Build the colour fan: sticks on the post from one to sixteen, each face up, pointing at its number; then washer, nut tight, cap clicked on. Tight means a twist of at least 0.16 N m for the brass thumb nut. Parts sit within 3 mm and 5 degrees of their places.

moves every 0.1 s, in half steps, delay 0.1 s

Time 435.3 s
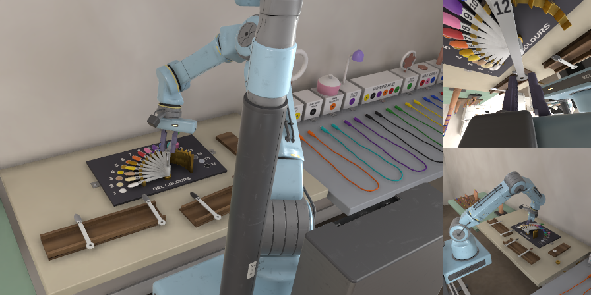C534 R477692530494593463599500485017e532597507

hold
R500502500
R500506500
R500510500
R500512500
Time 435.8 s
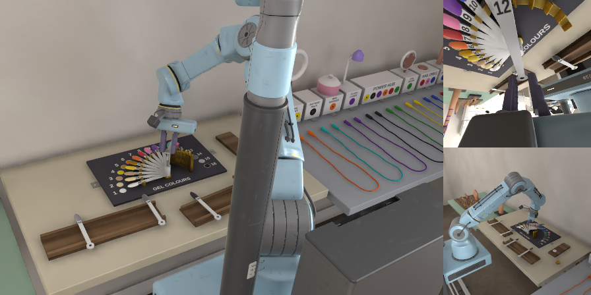C534 R477693530494593463599500485017e532597507

R500516500
R500520500
R500520500
R500518500
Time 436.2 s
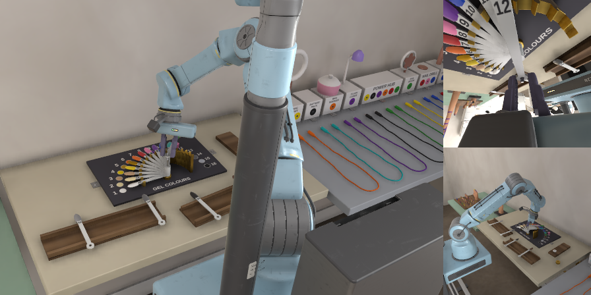C534 R477696530494593462599500485017e531599509

R500514500
R500510500
hold
hold
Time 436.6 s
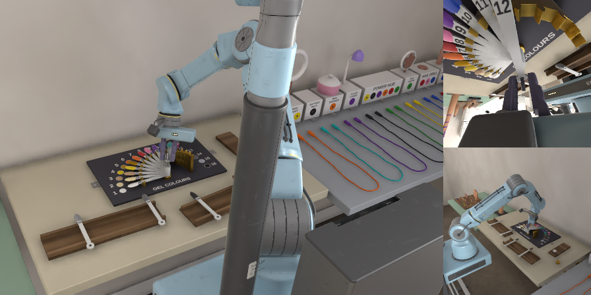C534 R477699530494593463599500485017e531601510

hold
R500506500
R500512500
R500516500
R500518500
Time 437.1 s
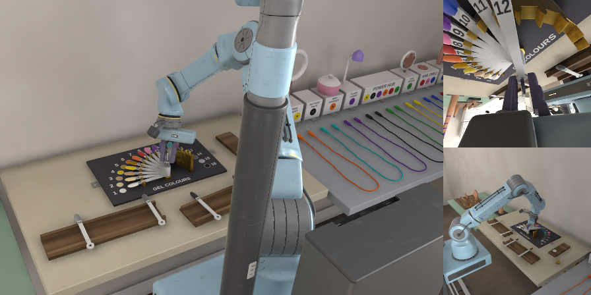C534 R477701530494593462599500485017e530601510

R500514500
R500510500
hold
hold
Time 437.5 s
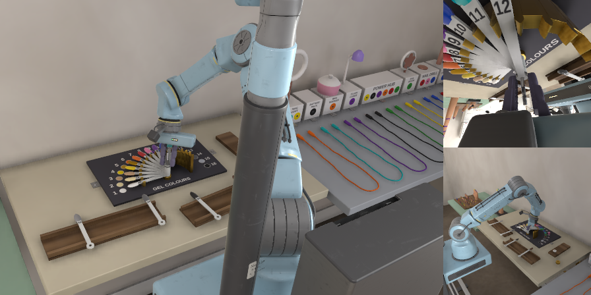C534 R477704530494593462599500485017e530603511

hold
hold
R500500500500500500510
R500500500500500500505
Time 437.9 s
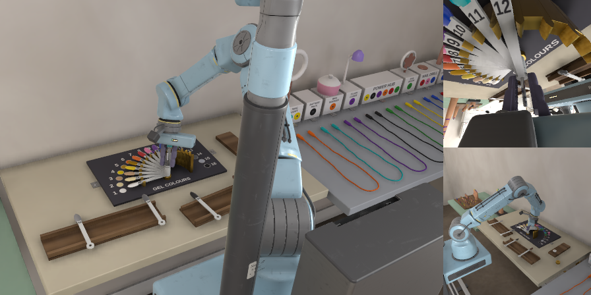C534 R477704530494593463599500485017e530603511

hold
hold
hold
R498498502
R498494502
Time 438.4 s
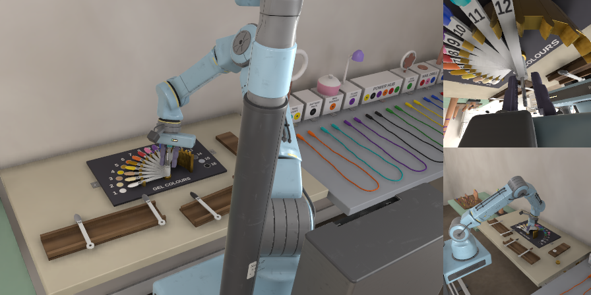C534 R477704530494593463599500485022e530603511

R498484500e507494497
R500470498
R502448498
R511432498500498500500
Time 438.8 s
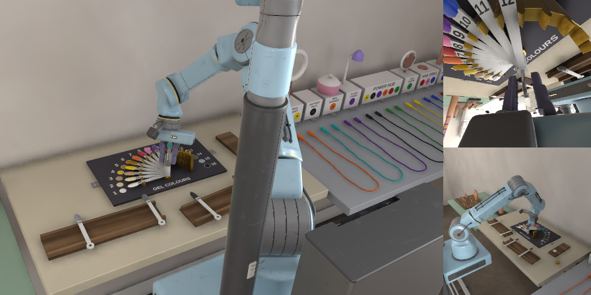C534 R477700530494593462599500485022e531602510

R550444487500486500500
R594470474500470500500
R618490467500460500500e568464472
R622502466500456500500
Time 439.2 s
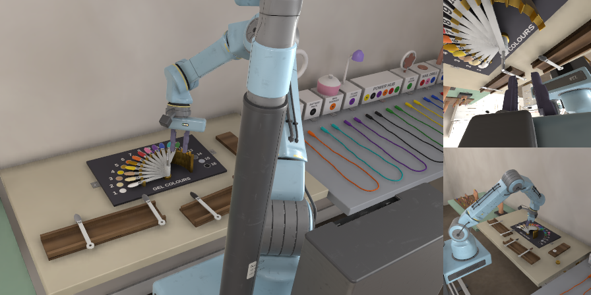C534 R488689527498593462600500496022e538592504

R622516468500454500500
R620528469500452500500
R615538470500454498500
R609544471500456498500e543500493
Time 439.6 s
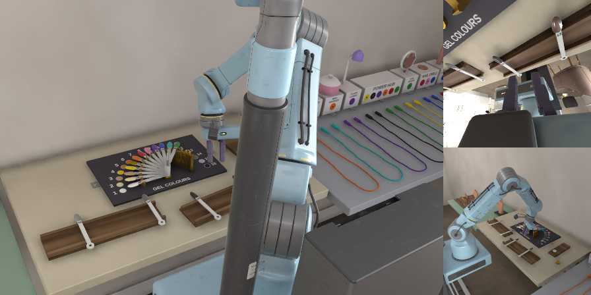C534 R514692519510593464595501530022e551586498

R596544474500458498500e539504498
R585544478500464498500
R562540479500476500500
R541536482500486500500
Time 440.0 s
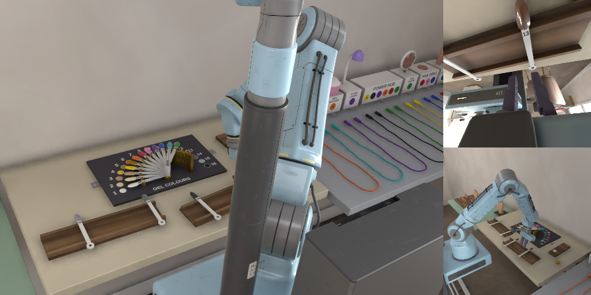C534 R536702514521593470581500558022e559587498

R523526487
R510518492
hold
hold
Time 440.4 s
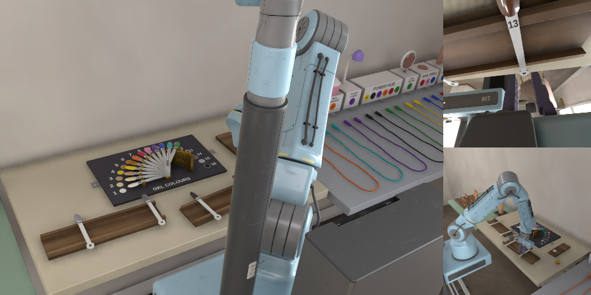C534 R542708510523593471578501563022e561589499

R500500500
hold
hold
R506504493
R511508488
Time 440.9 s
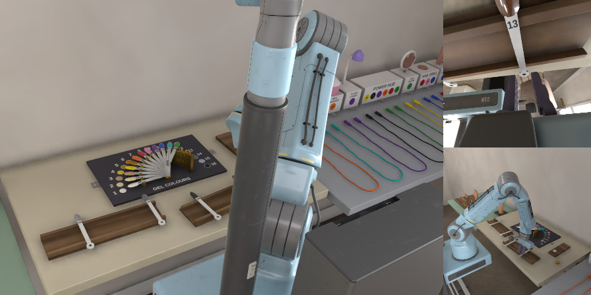C534 R542708510523593471578500563022e561589500

R513510487
R511514488
R508514492
R503510497
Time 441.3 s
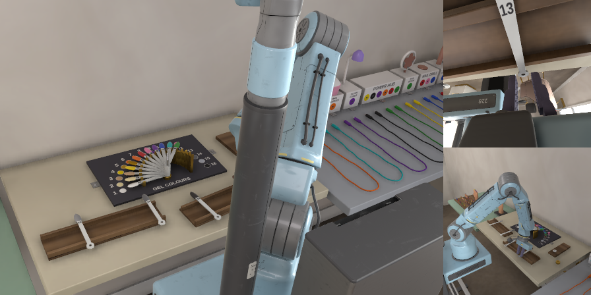C534 R544710508523593471578500563022e562590500

R500506498
hold
hold
R500500500500502498478
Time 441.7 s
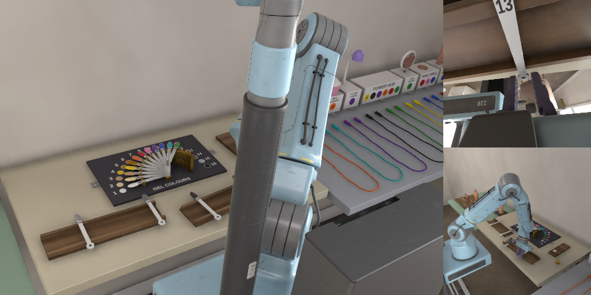C534 R545712507523593471578500563022e562591501

hold
R500500502500500500500
hold
hold
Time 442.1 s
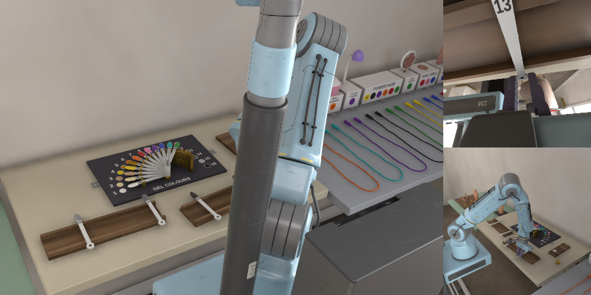C534 R545712507524593471578500562017e561591501

hold
R500490500
R498478500
R489460502500504500500
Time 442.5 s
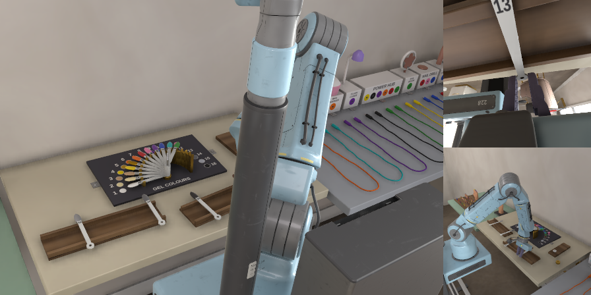C534 R545711507523593471578500562017e562590500

R474446508500512500500
R449432515500526500500e494470470
R427428523500540502500
R412436530498548502500
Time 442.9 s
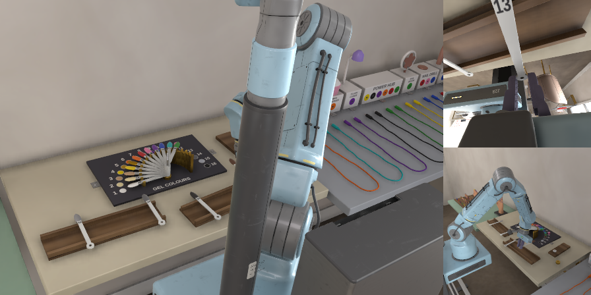C534 R537698510519593468586499551017e561584494

R399448533498550502500
R387468537500550500500
R385488538500550500500
R380498541500550502500
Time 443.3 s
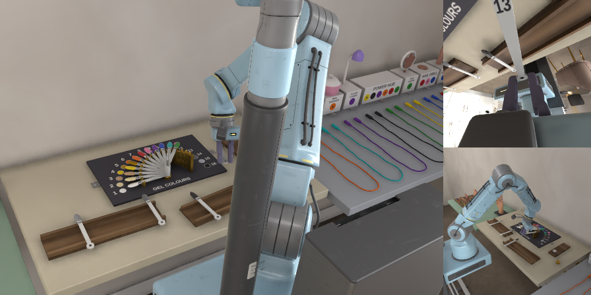C534 R514688517506593463599499516017e553582494

R382500542500550502500e453534537
R392500535500546500500e456532531
R402502534500542502500
R420504529502532502500
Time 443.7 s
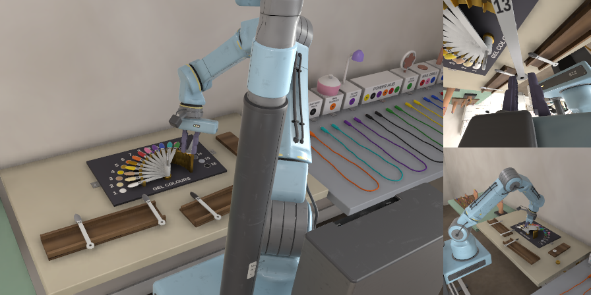C534 R489688526493592463598499479017e542589501

R439504523502522500500
R462508514500512500500
R482512506
R493514503
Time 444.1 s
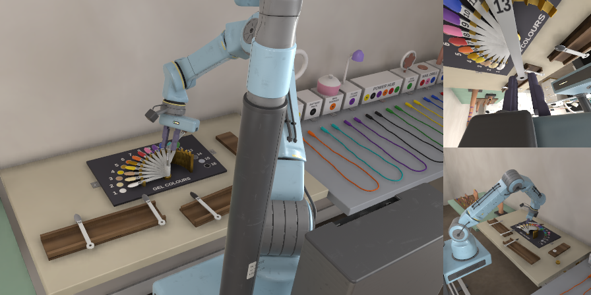C534 R478690530487592464594499466017e534593505

R498514502
R500512500
R502506500
R502502500
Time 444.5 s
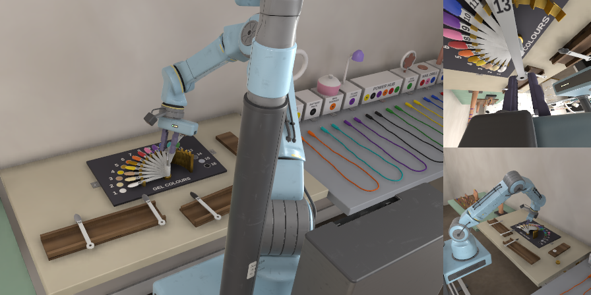C534 R477692530487592464594500466017e534595506

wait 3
R498502500
R498506498
R500510498
R500512500
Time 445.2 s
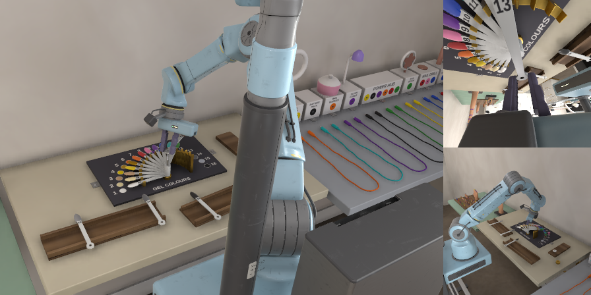C534 R477693530487592464594500466017e533596506

R500516502
R500520500
R500520500
R500518500
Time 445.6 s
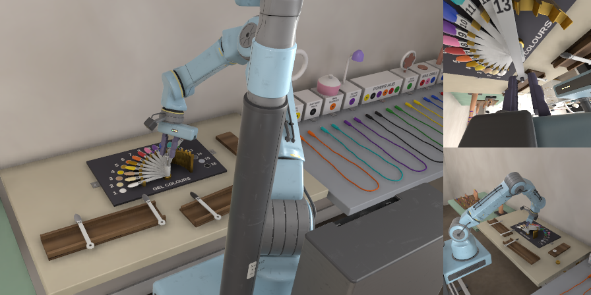C534 R477696530487592464594500466017e533597508

R500514500
R500510500
hold
hold
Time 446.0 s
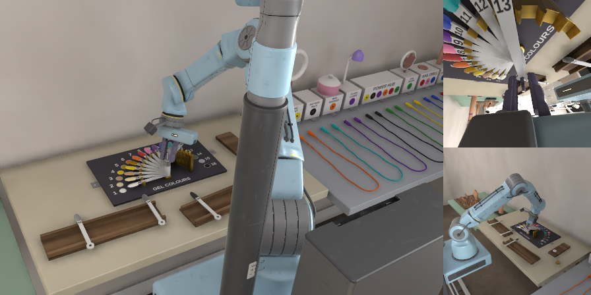C534 R477699530487592464594500466017e532599509

R498502500
hold
hold
R498500498
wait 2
R500504500
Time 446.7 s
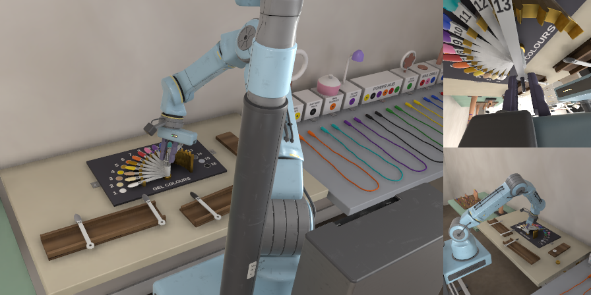C534 R477700530487593464594500466017e532599509

R500510500
R498514500
R498514500
R498512500
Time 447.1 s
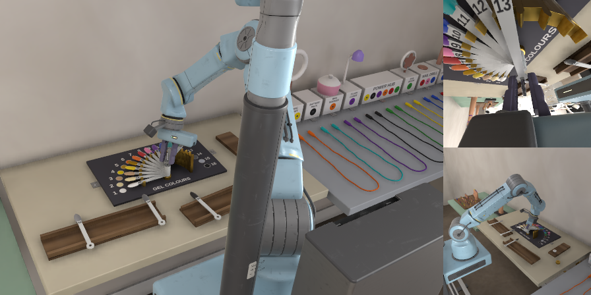C534 R477701530487592464594500466017e532600510

R500508500
R500504500
hold
hold
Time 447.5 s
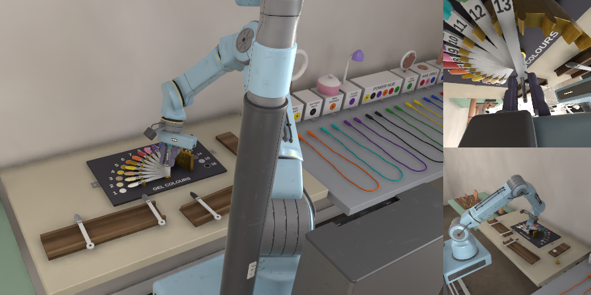C534 R477703530487592464594500466017e532601510

R498502500500502500510
R498502500500502500505
R500500500
hold
R500498500
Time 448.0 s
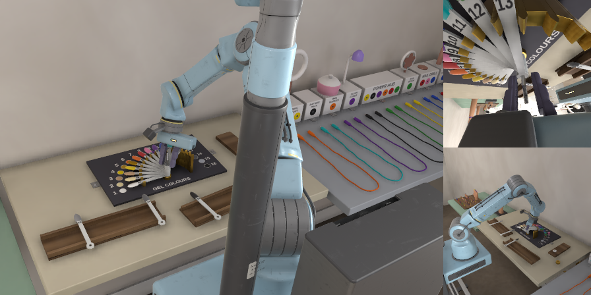C534 R477703530487592464594500465022e531601510

R498496500
R498490502
R500480502
R500464498e511480488
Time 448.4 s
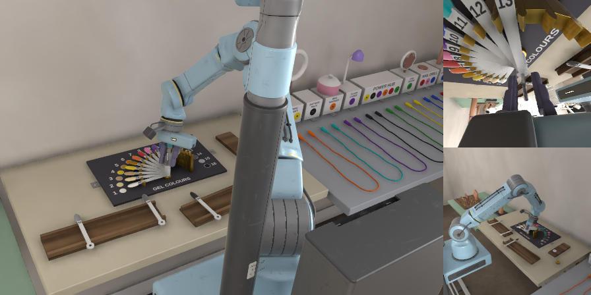C534 R477702530487593464594500465022e531601510

R501442496e513468478
R499440475500490500500e509460469
R497458438500474500500e499460467
R497484413500462500500e492466472
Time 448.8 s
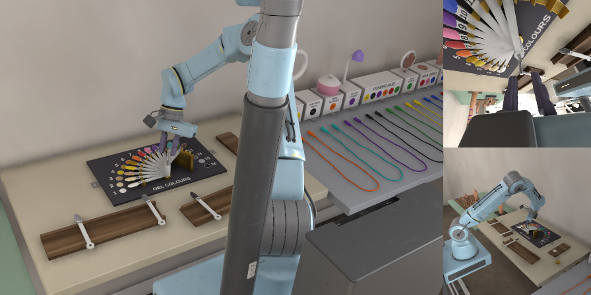C534 R477692528488593464595500468022e533594505

R498504407500454500500e484476478
R498518407500450500500e479488485
R497528411500450500500
R499534414500452500500
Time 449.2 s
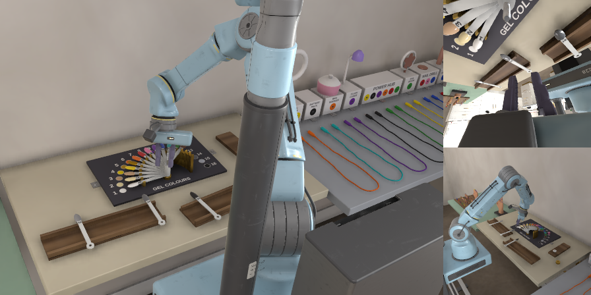C534 R476691508500593462600500500022e530589500

R499538420500452500500
R500540426500454500500
R500538436500460500500
R503536449500470500500
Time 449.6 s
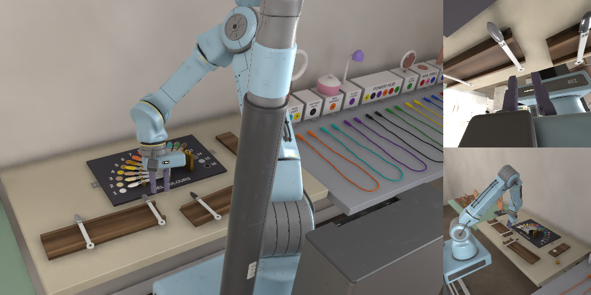C534 R476699491513593465594500535022e522590499

R504534462500480500500
R504530474500490500500
R503522484e490514508
R502512492e496510507
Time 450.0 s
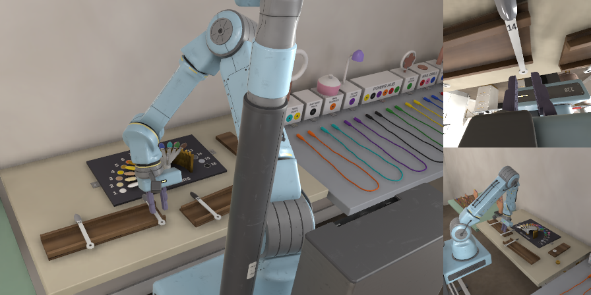C534 R477707482518593467586501550022e515593500

R502504498
hold
R500500500
hold
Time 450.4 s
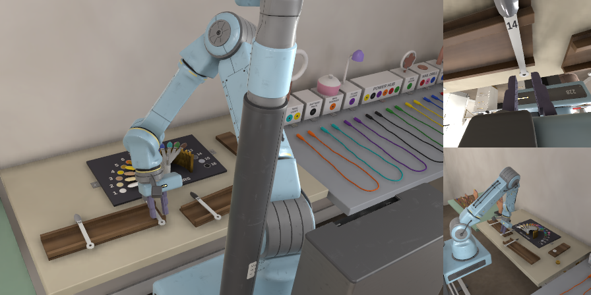C534 R477708481518593467586501550022e515594501

R501502496
R506506489
R512510484
R512512484
R507512489
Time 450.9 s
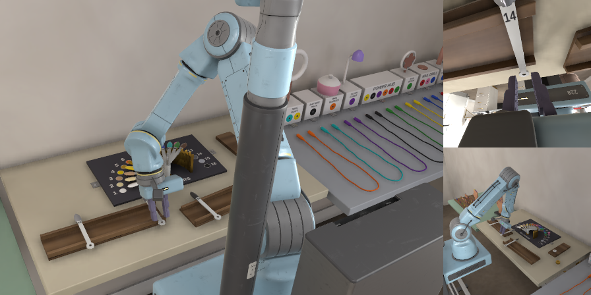C534 R478710478518593467586501550022e514594500

R503512495500500498500
R500508498
R500504500
hold
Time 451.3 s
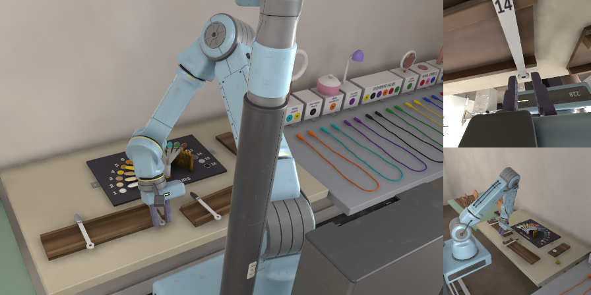C534 R479712477519593468586500550022e512595501

hold
R500500500500500500478
hold
hold
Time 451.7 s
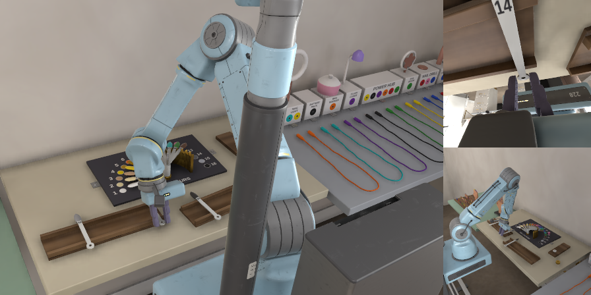C534 R479712477519593468586500550017e512595501

hold
hold
hold
R500490500
R500478502500502500500
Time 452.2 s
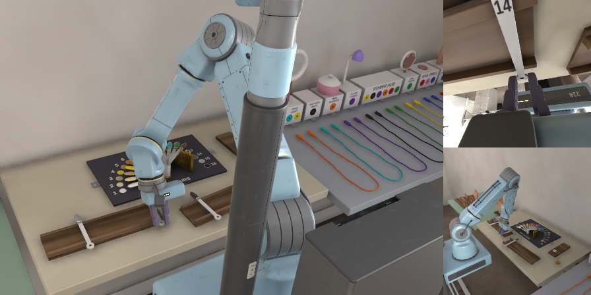C534 R479712477519593468586500550017e512595501

R500460510500508500500
R499446524500516500500
R499440541500530500500
R498442555500542500500e559474491
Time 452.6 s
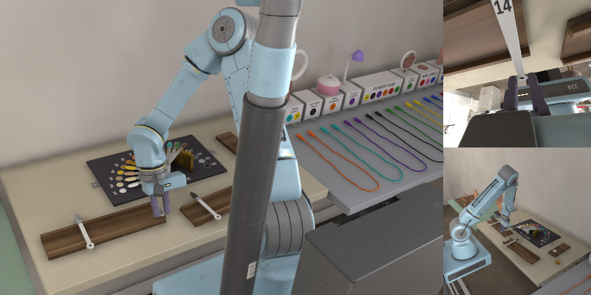C534 R479704480517593467589500545017e518590498

R495444567500548502500
R496450573500548502500
R496462581500550500500
R497476587500552500500
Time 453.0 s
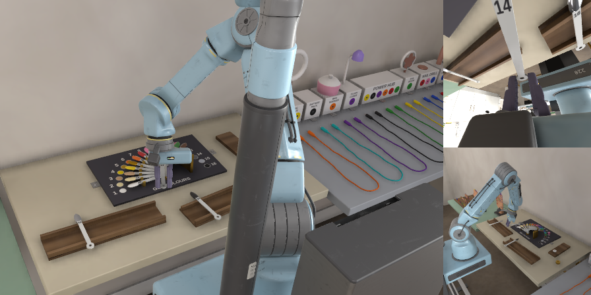C534 R478692493505593463599500512017e529584495

R496488591500552500500
R497496589500550500500
R496500585500548500500e515522524
R497500579500542500500
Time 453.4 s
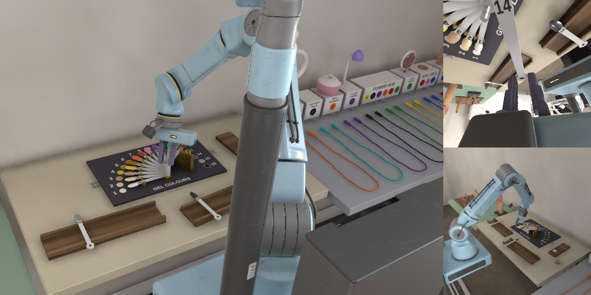C534 R478688513491593464596499473017e534586498

R497502569500534500500
R499504553502526500500
R500508535502516500500
R500510518
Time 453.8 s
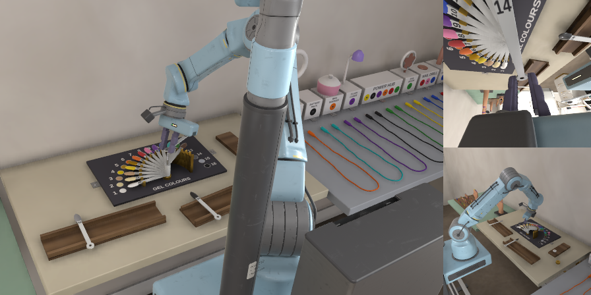C534 R477689528482593468586499449017e535590502

R498514508
R500516502
R500512500
hold
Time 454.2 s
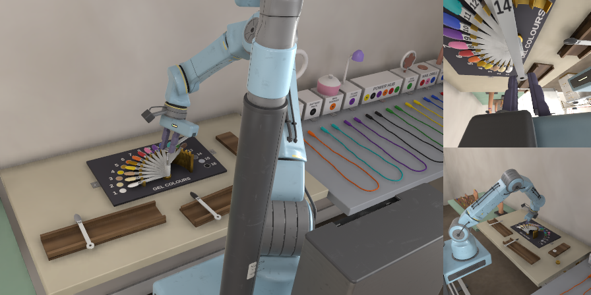C534 R477692531481593468585499447017e535593504

hold
hold
R500504500
R498508500
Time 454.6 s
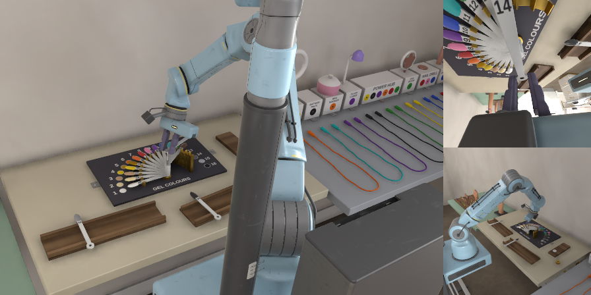C534 R477692531481593468585500447017e535593504

R498510500
R500512498
R500516498
R500522500
